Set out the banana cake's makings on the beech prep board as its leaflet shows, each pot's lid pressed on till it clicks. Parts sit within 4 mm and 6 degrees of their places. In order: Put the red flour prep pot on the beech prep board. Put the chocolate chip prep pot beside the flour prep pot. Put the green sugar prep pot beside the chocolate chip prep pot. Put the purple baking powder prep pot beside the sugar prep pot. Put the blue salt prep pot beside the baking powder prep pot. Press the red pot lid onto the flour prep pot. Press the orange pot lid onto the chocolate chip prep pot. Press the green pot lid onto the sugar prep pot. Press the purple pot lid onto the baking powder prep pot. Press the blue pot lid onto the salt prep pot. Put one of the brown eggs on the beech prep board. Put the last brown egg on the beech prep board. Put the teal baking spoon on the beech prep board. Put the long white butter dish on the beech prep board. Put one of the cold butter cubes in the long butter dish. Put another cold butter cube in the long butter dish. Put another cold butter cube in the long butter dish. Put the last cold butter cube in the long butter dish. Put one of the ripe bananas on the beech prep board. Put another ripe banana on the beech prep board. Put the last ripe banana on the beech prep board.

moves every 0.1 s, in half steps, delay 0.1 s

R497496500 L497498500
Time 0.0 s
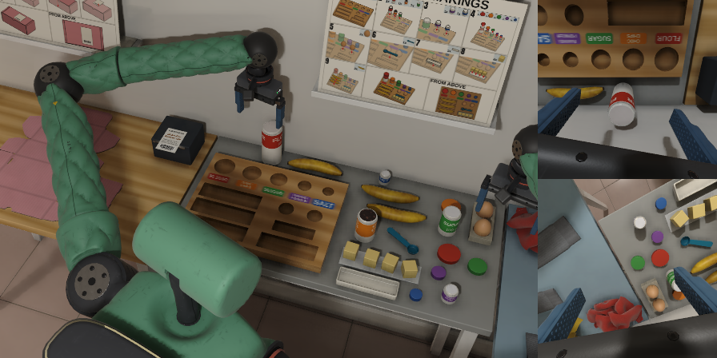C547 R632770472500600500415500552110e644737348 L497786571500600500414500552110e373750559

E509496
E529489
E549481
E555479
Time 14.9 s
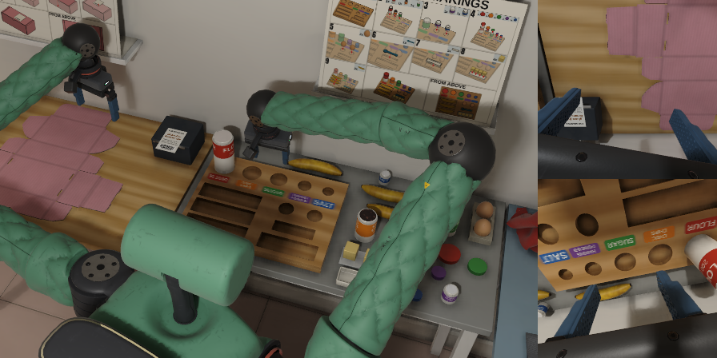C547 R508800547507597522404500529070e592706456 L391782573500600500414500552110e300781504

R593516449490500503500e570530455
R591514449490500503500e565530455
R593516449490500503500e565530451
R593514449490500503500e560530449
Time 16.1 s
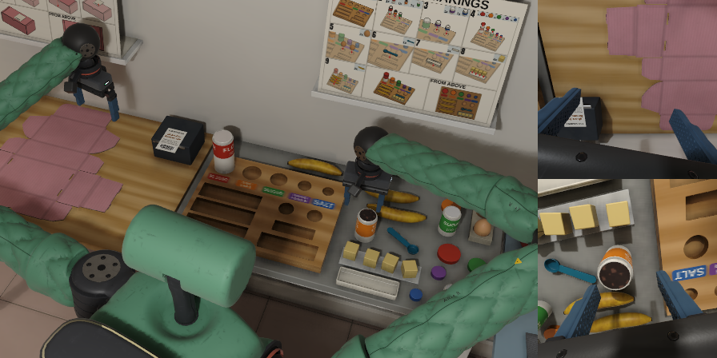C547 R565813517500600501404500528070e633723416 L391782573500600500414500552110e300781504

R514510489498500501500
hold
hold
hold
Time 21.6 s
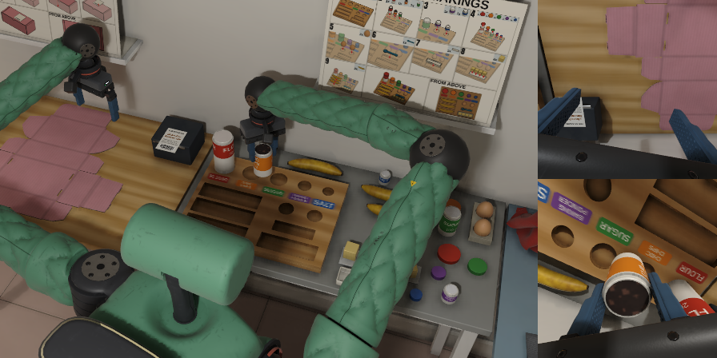C547 R498811562500600500409500459051e589727474 L391782573500600500414500552110e300781504

R471526518503492501500
R485516510
R496506502
R499500498
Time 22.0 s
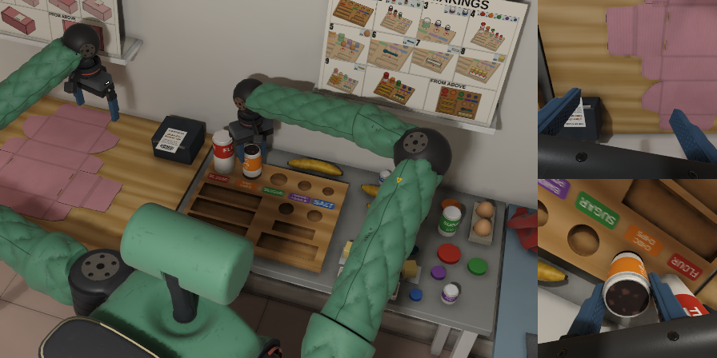C547 R492817566500600500411500455051e583733481 L391782573500600500414500552110e300781504

hold
hold
R501500497
R501506497
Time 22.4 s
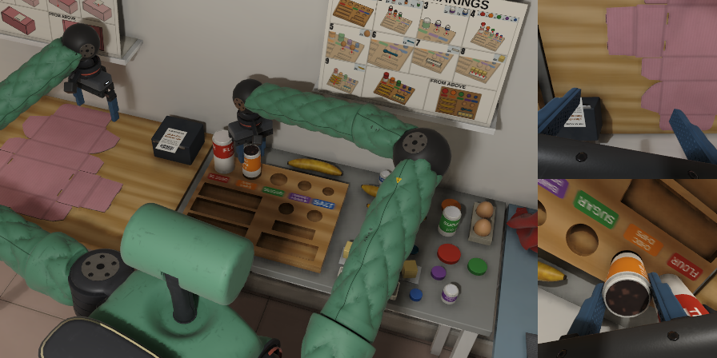C547 R492817566500600501411500455051e583733482 L391782573500600500414500552110e300781504

R501512497
R501516497e488514512
R501514497
R499508498
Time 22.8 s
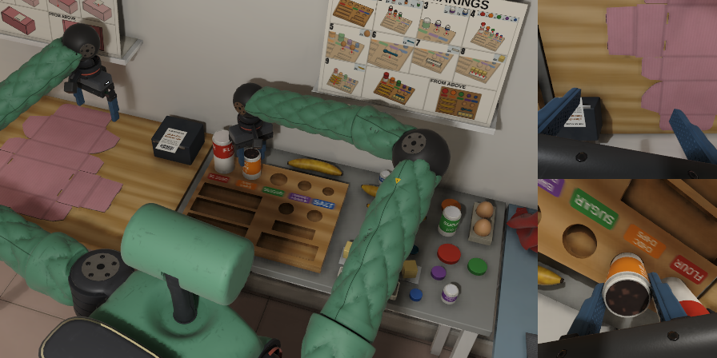C547 R492821566500600500411500455051e582734482 L391782573500600500414500552110e300781504

hold
hold
R501498497500500500510
hold
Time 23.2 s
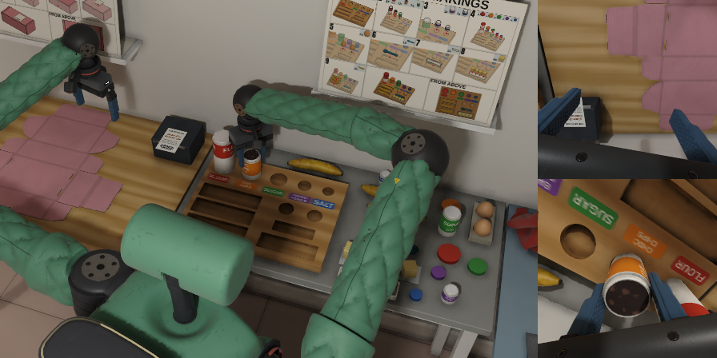C547 R492822566500600500411500455051e582734482 L391782573500600500414500552110e300781504

hold
hold
hold
R500486496
R501474497
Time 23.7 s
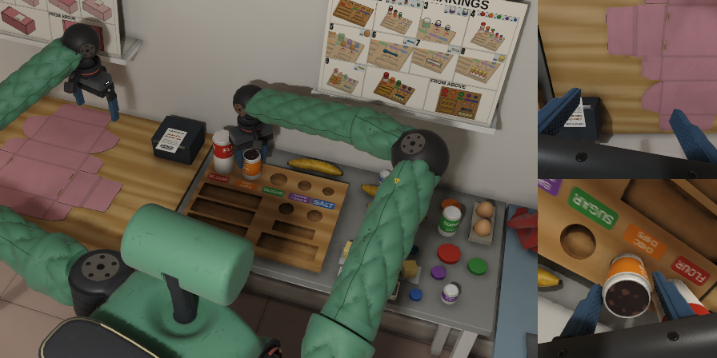C547 R492821566500600500411500455061e582735483 L391782573500600500414500552110e300781504

R501458497
R503446496e492484497
R507448492502502499500
R516464488504506500500
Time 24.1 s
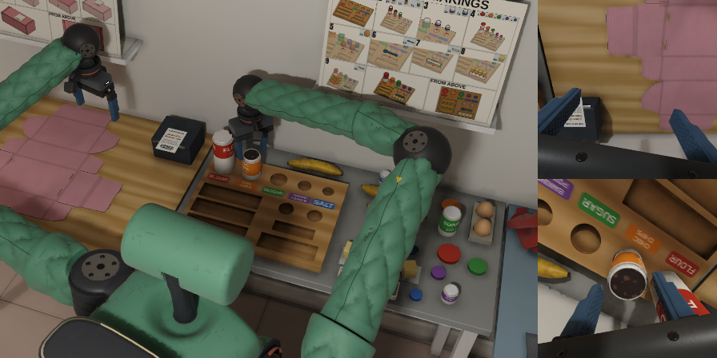C547 R492812566500600501411501455061e582731481 L391782573500600500414500552110e300781504

R537478475504510500500
R558484463504514498504e537484467
R578492454505514497500e551482453
R588498448508516498500e563490445
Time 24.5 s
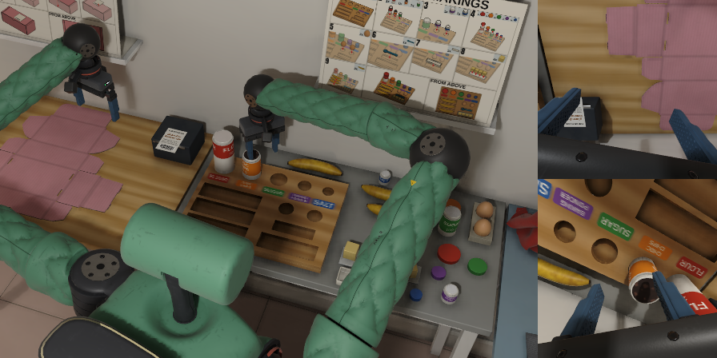C547 R501808560501600504407503463065e589726474 L391782573500600500414500552110e300781504

R596504447506516499500e569496440
R597506449504516500500e564500440
R600504454504516498500e562502439
R602500458504516498500e561506437
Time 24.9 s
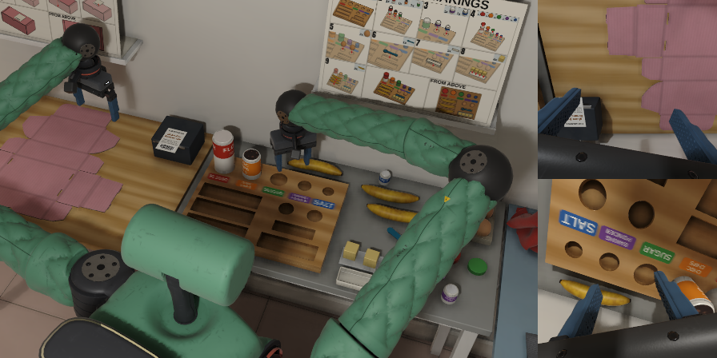C547 R523810549503600509403505475065e605723459 L391782573500600500414500552110e300781504

R603500461504516500500e559508438
R603500464504516500500e556512437
R607500464504516500500e554516436
R606500467503516501500e551518435
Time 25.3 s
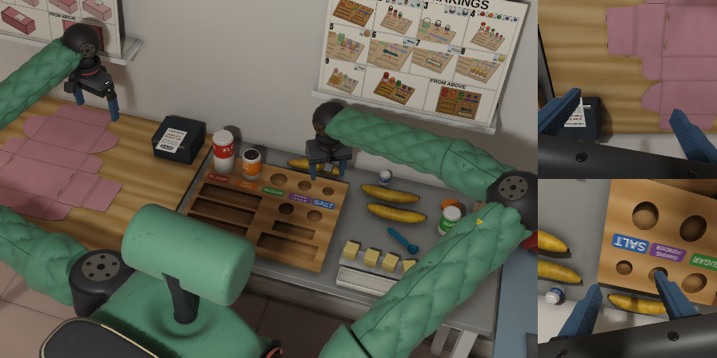C547 R546810542504599512401506487065e619723442 L391782573500600500414500552110e300781504

R602500468503516501500e546516438
R604502468503516501500e543520437
R603502466503516501500e540522436
R602502464503516501500e539524434
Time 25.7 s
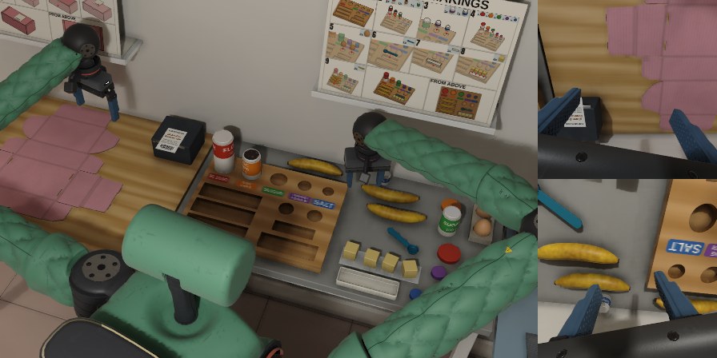C547 R569811535504599514400504499065e631727425 L391782573500600500414500552110e300781504

R605500465504516500500e537524433
R603500466504514500500e533524435
R605498465503516501500e531526436
R605498465503516501500e527526440
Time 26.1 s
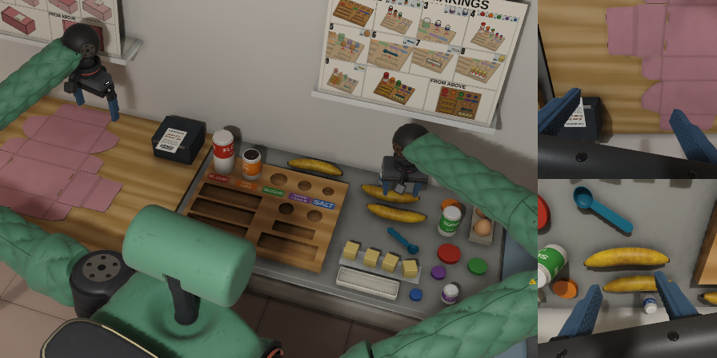C547 R592812528505599516401503511065e640731408 L391782573500600500414500552110e300781504

R602500467504514500500e523526442
R598502468505514502500e521530448
R588510471504514503500e518528458
R570516480503512501500e512522474
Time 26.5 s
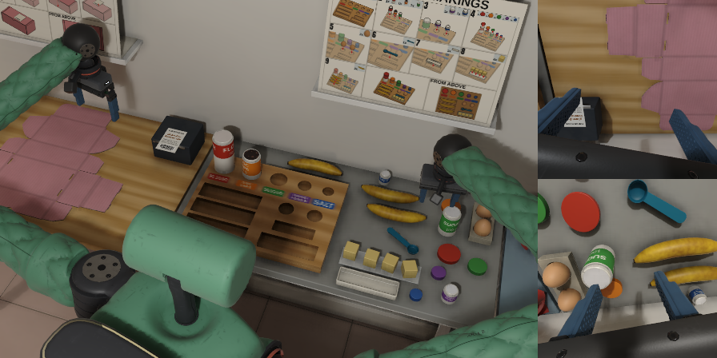C547 R614813521505598518402501522065e646737392 L391782573500600500414500552110e300781504

R548516488502510499500
R528512493
R513506494500502500500
hold
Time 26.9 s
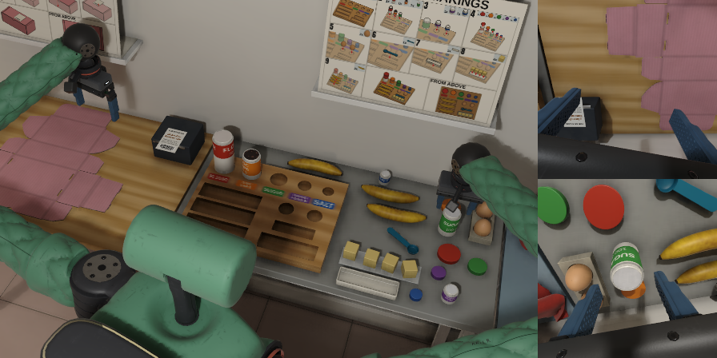C547 R623816519506598519404501528065e648741387 L391782573500600500414500552110e300781504

hold
hold
R499502498
R498510501
R499520503
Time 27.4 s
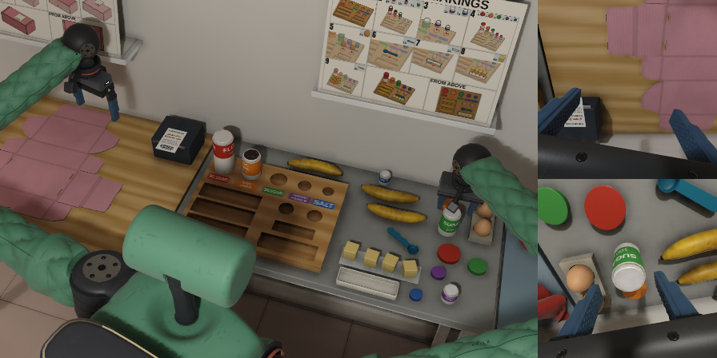C547 R624817519506598519404500528065e648742387 L391782573500600500414500552110e300781504

R502528504
R502534504
R502532504e501508520
R504522503503502501500
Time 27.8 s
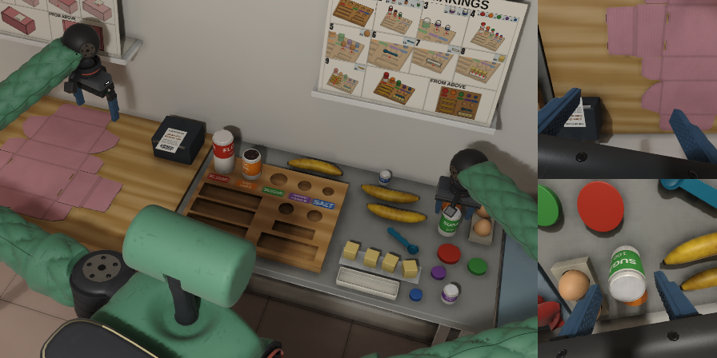C547 R623823520506598519404501528065e649744389 L391782573500600500414500552110e300781504

R503510501
R501504497
hold
hold
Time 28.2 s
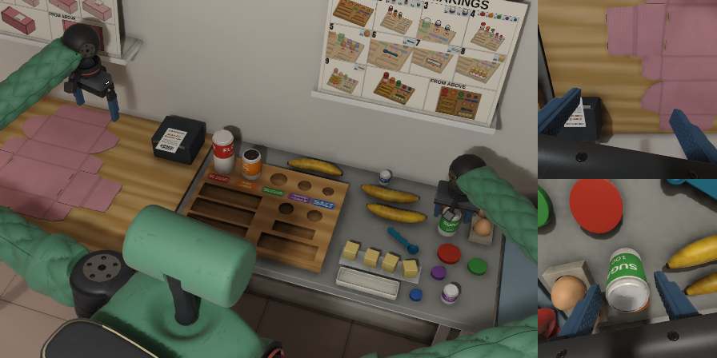C547 R624827521506598520404500529065e649745390 L391782573500600500414500552110e300781504

R499498498500500500460
R499498498500500500460
R501498497500500500460
R501498497500500500460
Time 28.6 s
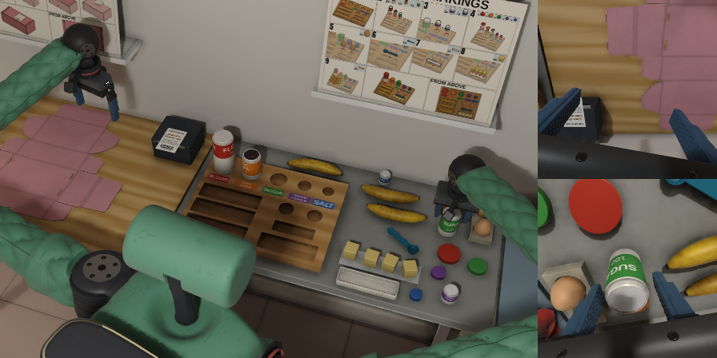C547 R624827521506598519404500529050e649745390 L391782573500600500414500552110e300781504

R501498497500500500490
R501498497500500500490
R501498497500500500490
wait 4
R501488497
R499478498
R489466501
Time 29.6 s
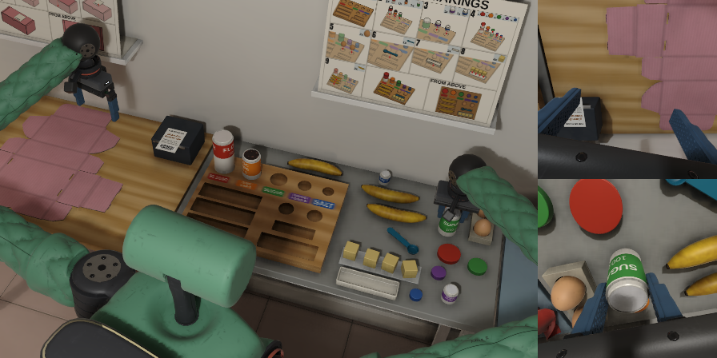C547 R624826521506598519404500529046e649745390 L391782573500600500414500552110e300781504

R476458505
R455456513e486472531
R434460521e481466547
R417464527e479468557
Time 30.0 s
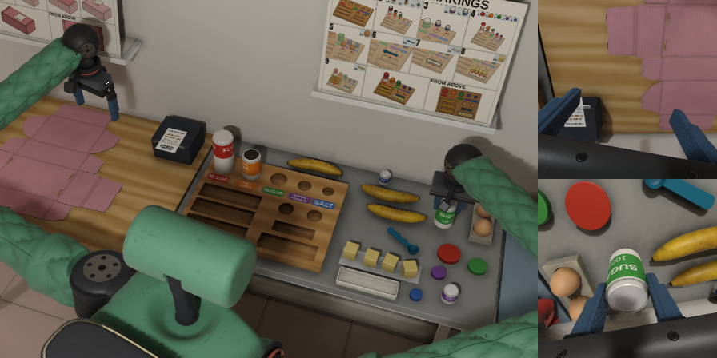C547 R618818523506598519404500529046e647741392 L391782573500600500414500552110e300781504

R407468529e476470565
R407476529e473472568
R406482530e469472573
R406488530e466476576
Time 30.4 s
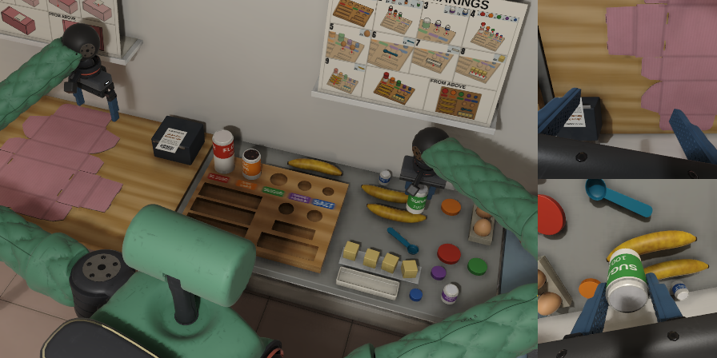C547 R598812530506598519404500529046e642733404 L391782573500600500414500552110e300781504

R404490531e466480576
R402494532502502499500e461482581
R405496533e458482583
R403496534e454484584
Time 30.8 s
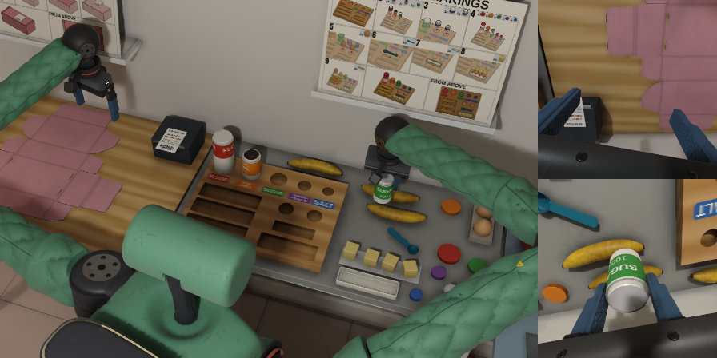C547 R577811537507598519404501530046e634727419 L391782573500600500414500552110e300781504

R405494533501500502500e451486582
R404496531e448488581
R402494532e445488580
R402492532e440490582
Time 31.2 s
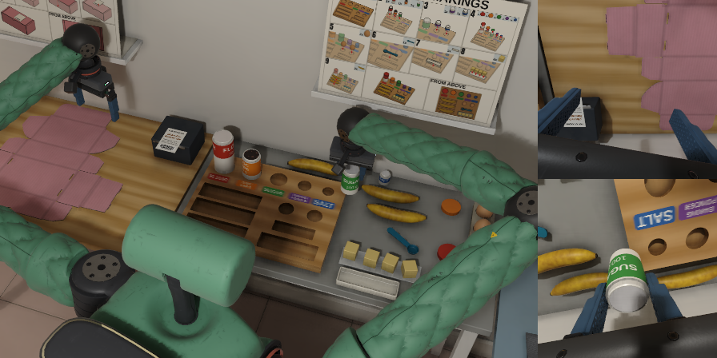C547 R556811544506598519405500530046e624722434 L391782573500600500414500552110e300781504

R404492531e438494579
R403492534e434496579
R407494532500502500500e434498576
R410502530e434504574
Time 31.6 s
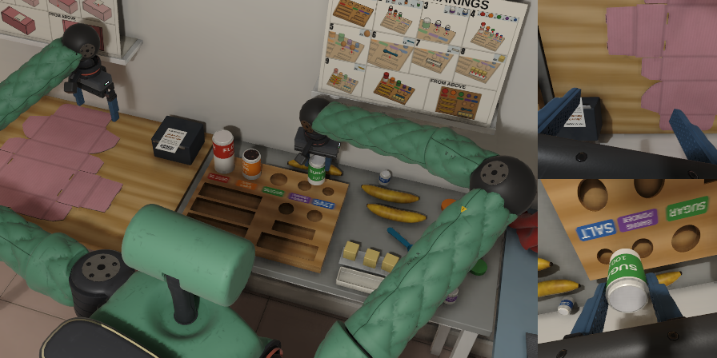C547 R534810552506598519405500530046e610719450 L391782573500600500414500552110e300781504

R418514528e438510570
R433526523e448518563
R450530515e459522553
R469526508e472522538
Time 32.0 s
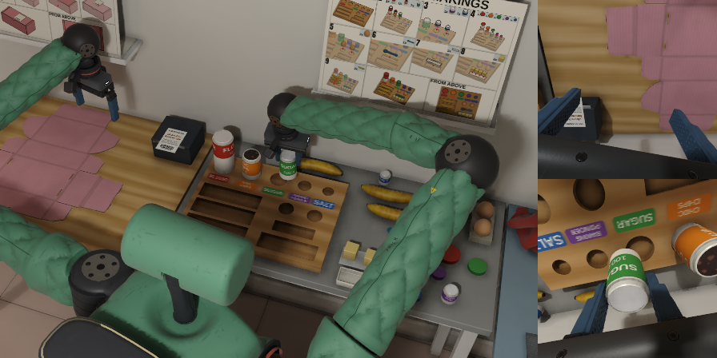C547 R516813559507598519405501531046e597719463 L391782573500600500414500552110e300781504

R482516504e482518527
R493506499e491514518
Re494510512
hold
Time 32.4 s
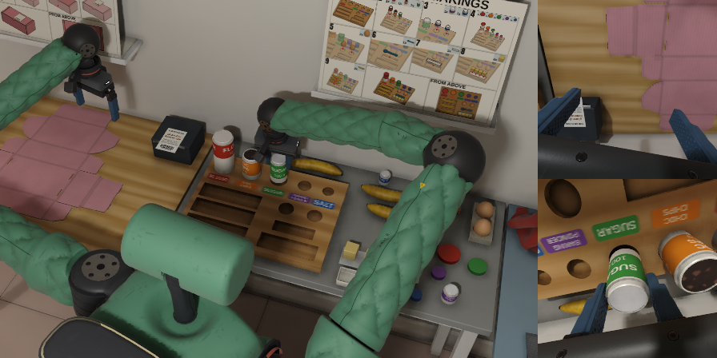C547 R511818560507598519405500531046e594721467 L391782573500600500414500552110e300781504

hold
R502500499
R504506498503500501500
R503512496
